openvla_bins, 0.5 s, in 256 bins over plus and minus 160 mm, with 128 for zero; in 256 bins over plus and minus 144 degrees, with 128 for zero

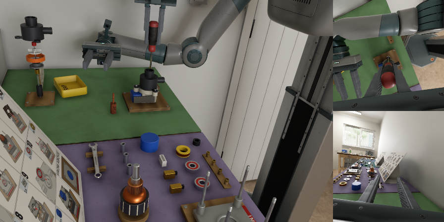R -218 -140 895, 5 49 -87, -99 -6 -9, 50. L -47 -237 978, -10 87 48, 99 7 8, 29. Base. Camera 484, 10 -87 -48

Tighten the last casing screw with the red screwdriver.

128 128 128 128 128 128 100 129 128 129 133 81 102 0 128 128 128
